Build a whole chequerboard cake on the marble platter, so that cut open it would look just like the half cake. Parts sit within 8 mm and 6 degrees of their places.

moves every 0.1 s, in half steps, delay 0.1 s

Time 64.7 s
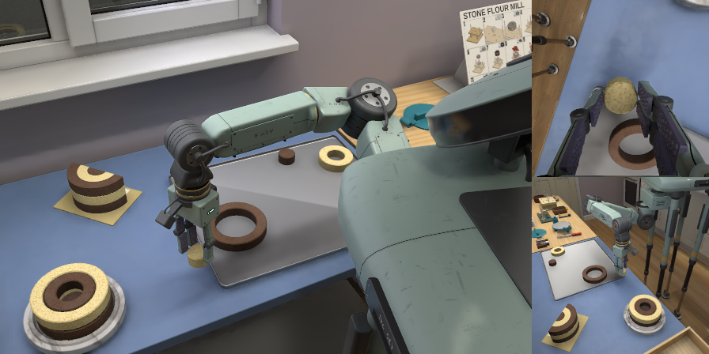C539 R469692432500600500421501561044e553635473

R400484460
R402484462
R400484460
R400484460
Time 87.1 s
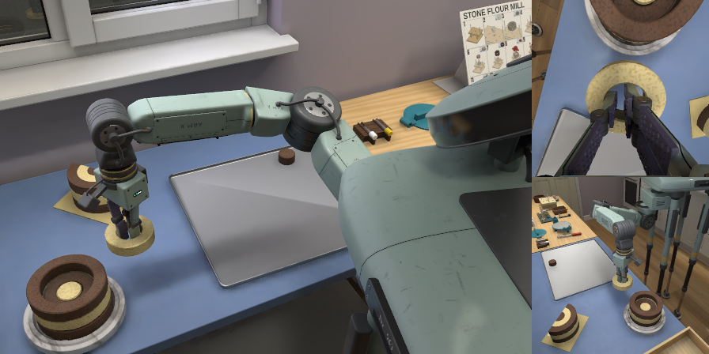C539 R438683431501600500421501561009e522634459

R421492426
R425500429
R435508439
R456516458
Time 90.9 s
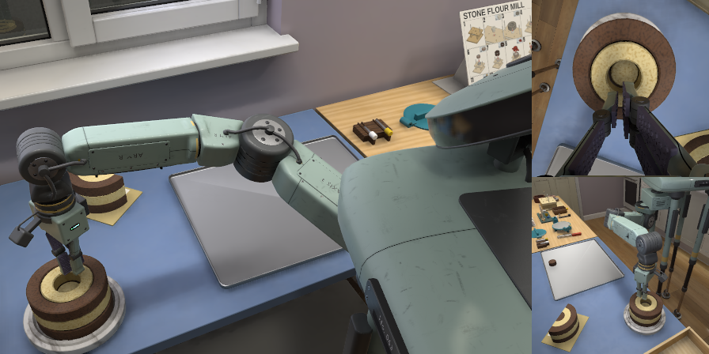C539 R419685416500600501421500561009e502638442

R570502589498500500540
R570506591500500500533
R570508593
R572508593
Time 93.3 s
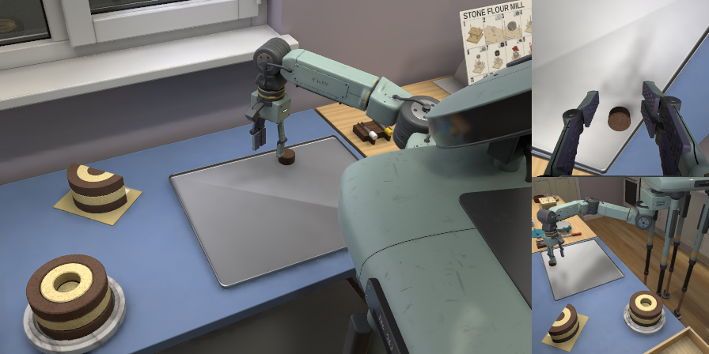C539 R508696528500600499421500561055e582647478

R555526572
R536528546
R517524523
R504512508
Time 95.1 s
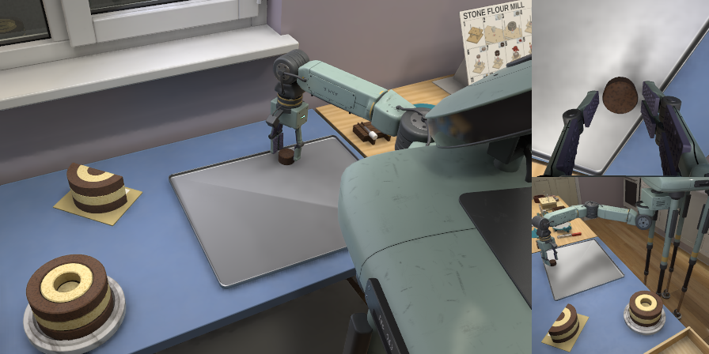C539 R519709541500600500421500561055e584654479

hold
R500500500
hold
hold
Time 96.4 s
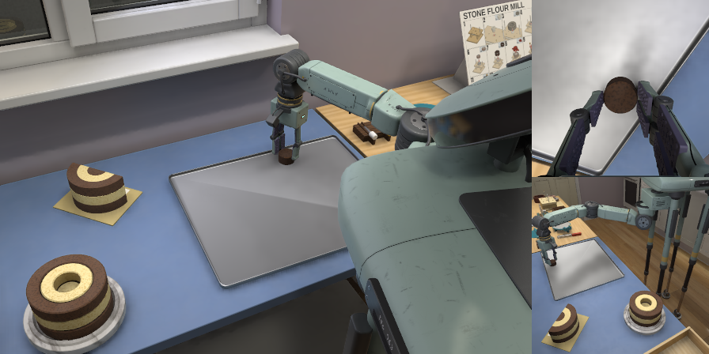C539 R519709541500600500421500561043e584654479

R498452498
R496448494
R483454479
R472468467
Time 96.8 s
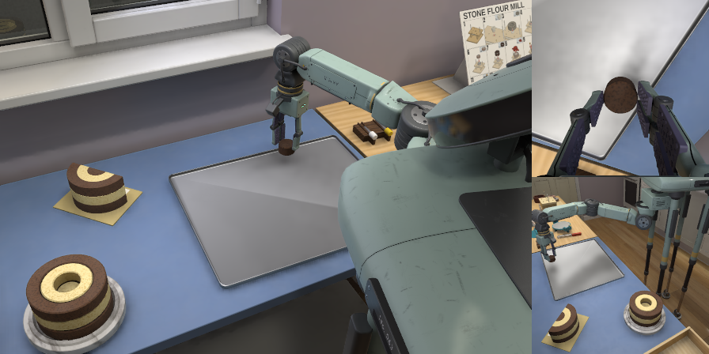C539 R518699540500600500421500561043e583650478

R472478467
R483488477
R491496486
hold
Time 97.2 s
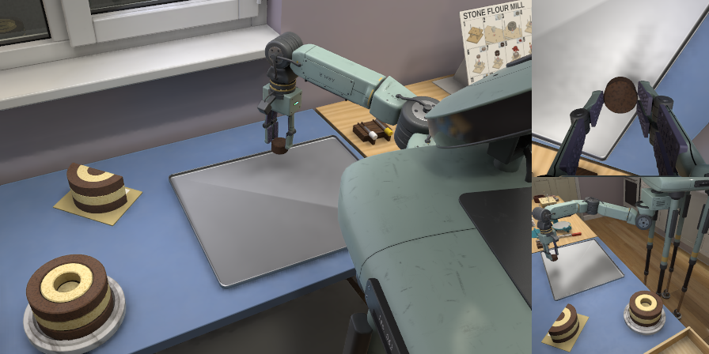C539 R513695534500600500421500561043e583647478

hold
hold
R487498487
R472496467
R455490444
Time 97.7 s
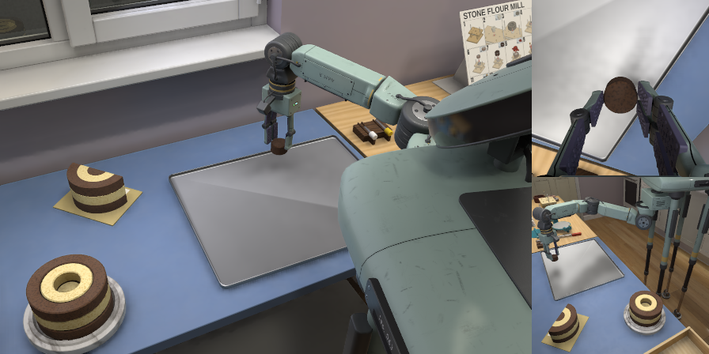C539 R512695532500600500421500561043e582647478

R443488429
R434486417
R432486413
R428486409
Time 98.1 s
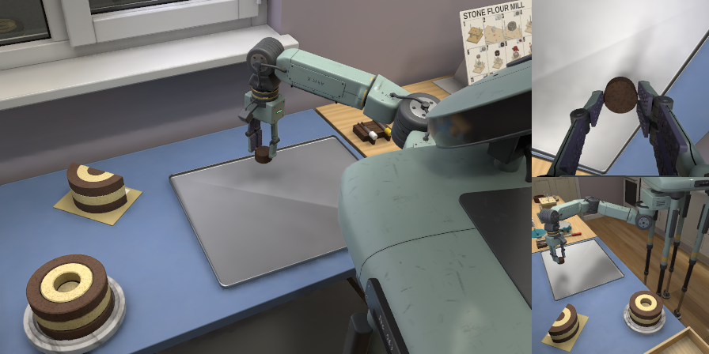C539 R501693520500600500421500561043e580645478

R430486411
R428486409
R430486411
R430486411
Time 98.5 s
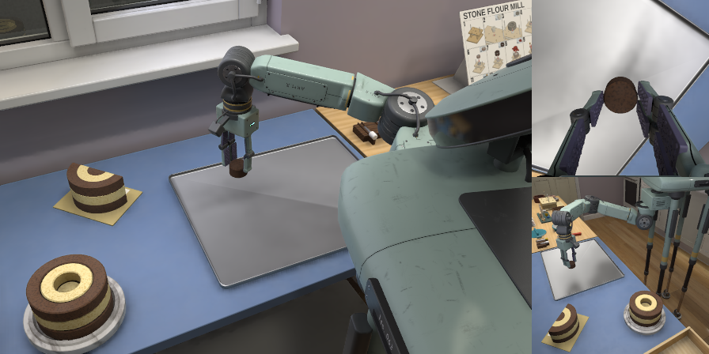C539 R486690501500600500421500561043e572642477

R430486411
R430486411
R428486409
R430488411
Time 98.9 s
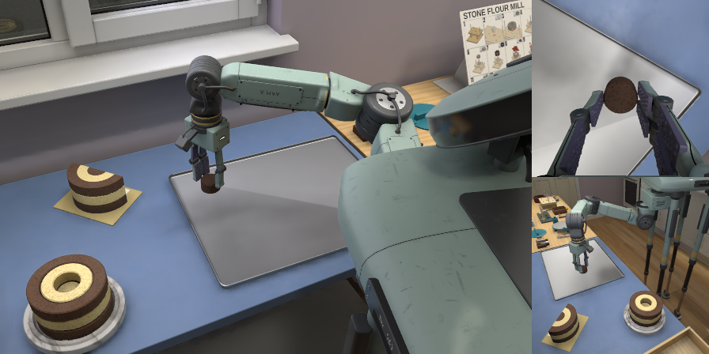C539 R471687482500600500421500561043e560639476

R432488413
R428486409
R428486409
R430486411
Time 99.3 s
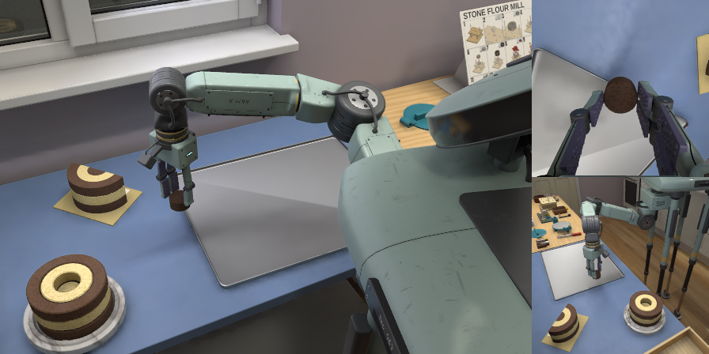C539 R456684464500600500421500561043e545636471

R430486409
R430486411
R428486409
R430486411
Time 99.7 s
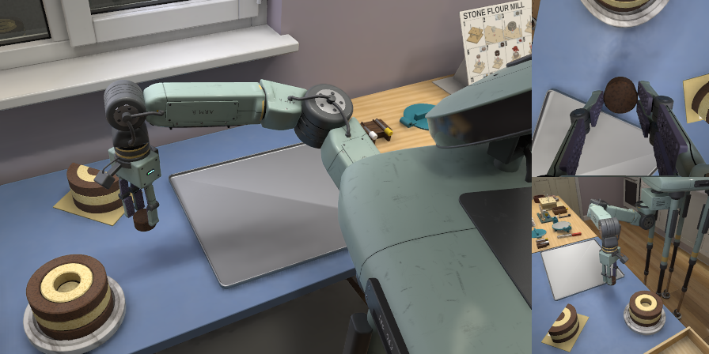C539 R441681445501600500421500561043e528634463

R430488411
R430488411
R430490411
R434498417
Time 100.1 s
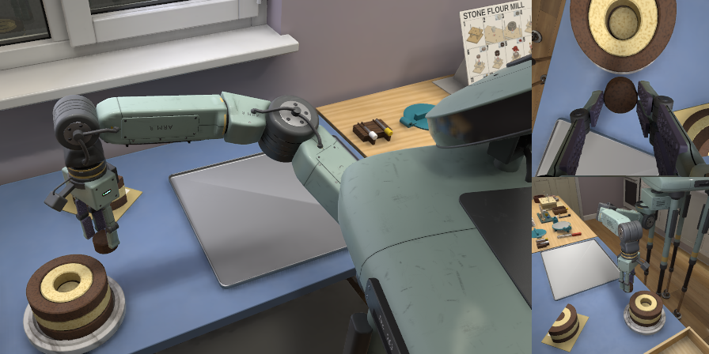C539 R426679427501600500421501561043e512634450

R443506429
R462514452
R479518473
R492514490
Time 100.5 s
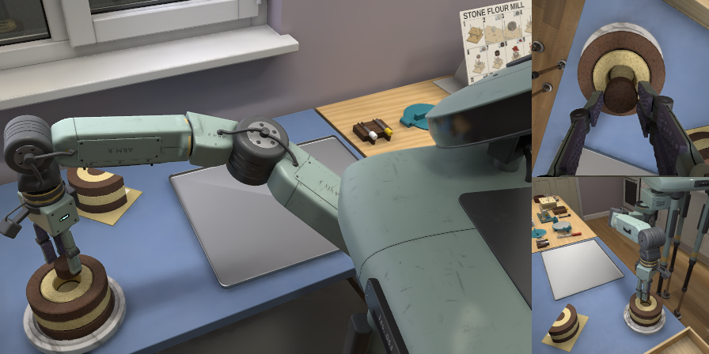C539 R414680411501600500421501561043e499637436

hold
hold
hold
R500508502
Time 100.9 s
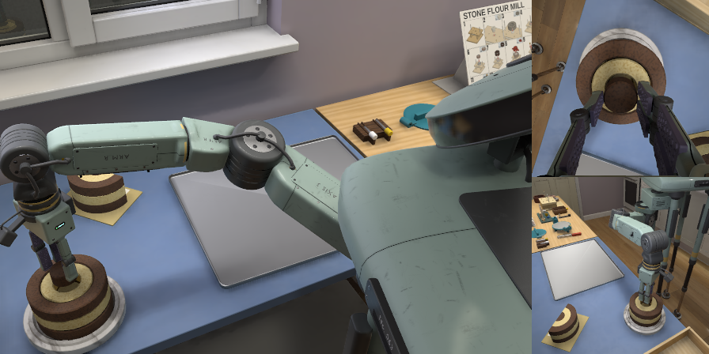C539 R414681410500600500421500561043e499637436

R500516502
R500522502
R500522502
R500522500
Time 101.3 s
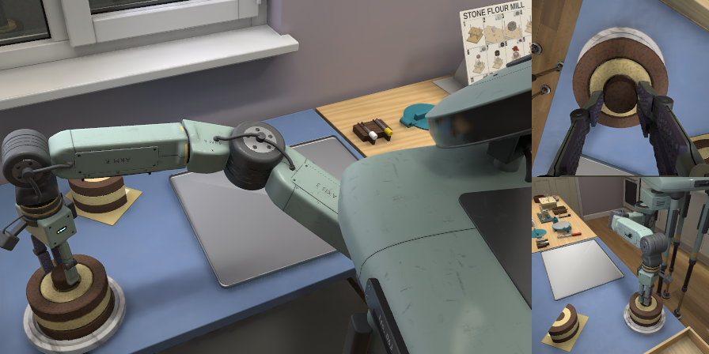C539 R414685411500600500421500561043e499639437

R500520500
R500518500
R500514500
hold
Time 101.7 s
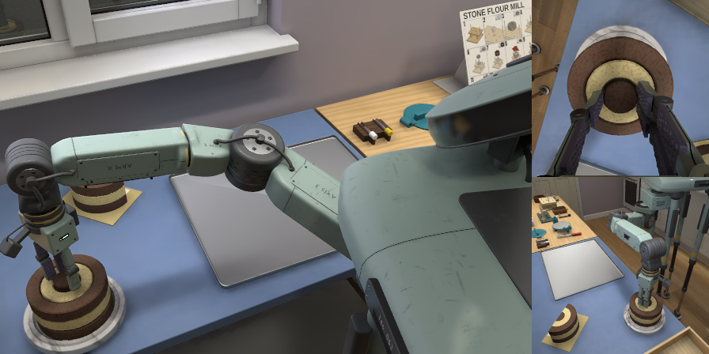C539 R414689411500600500421500561043e499640438

hold
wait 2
R500500500500500500511
hold
hold
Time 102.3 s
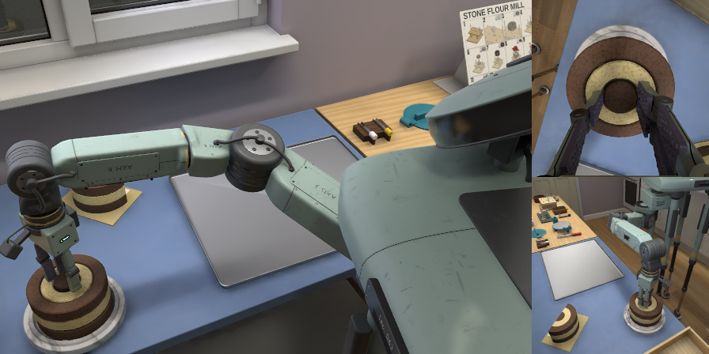C539 R414689411500600500421500561045e499640438

hold
hold
hold
R500482500
R500462500
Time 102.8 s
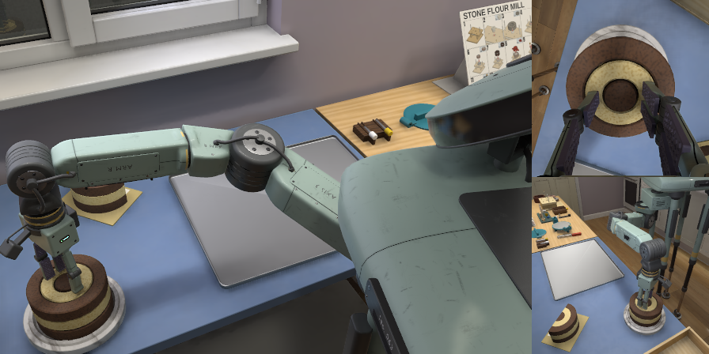C539 R414689411500600500421500561055e499640438

R506434498
R518416497
R538406496
R556412495
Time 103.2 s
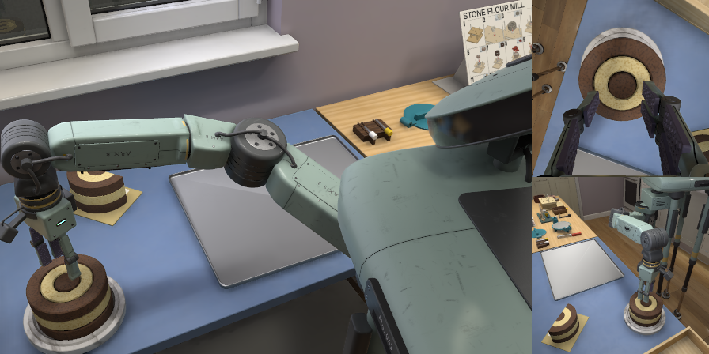C539 R415677410500600500421500561055e500635436

R562424493
R560436493
R546454494
R530472497
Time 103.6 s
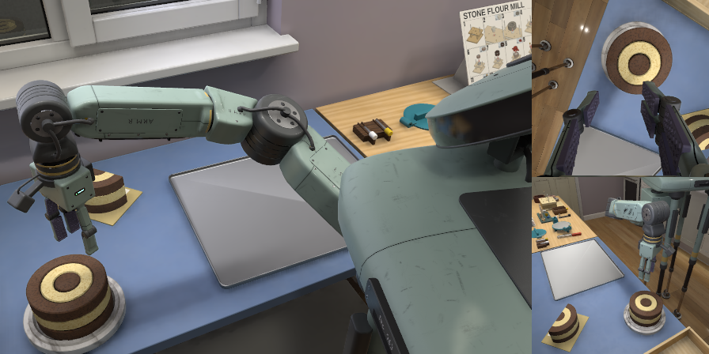C539 R428659409499600500421499561055e509624441

R512488499
hold
hold
hold
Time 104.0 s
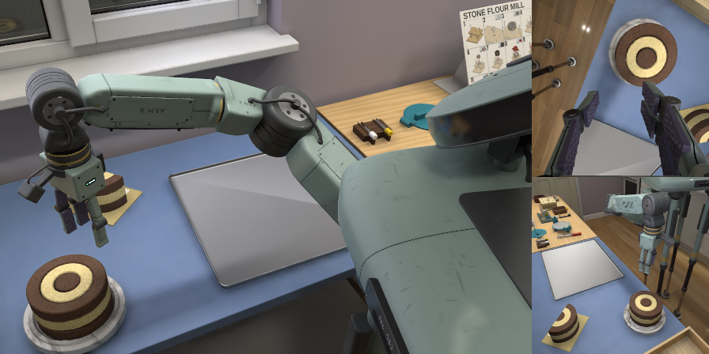C539 R431657409500600500421500561055e510623441

hold
hold
hold
hold
